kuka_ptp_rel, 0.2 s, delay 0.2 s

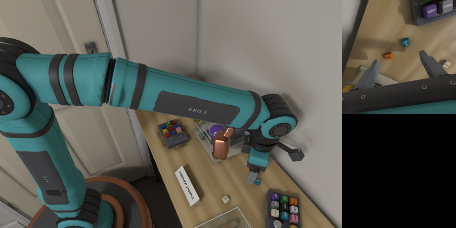R joints 31 4 108 0 68 -154, 583 -320 42, 0 0 -100, -84 -54 0, 84. Camera 212 -483 632, 36 61 -70, 82 -57 -7

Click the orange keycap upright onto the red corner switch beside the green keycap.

PTP_REL {A1 0.14, A2 0.09, A3 0.49, A4 0.00, A5 -0.59, A6 -0.14}
GRIP(86.0)
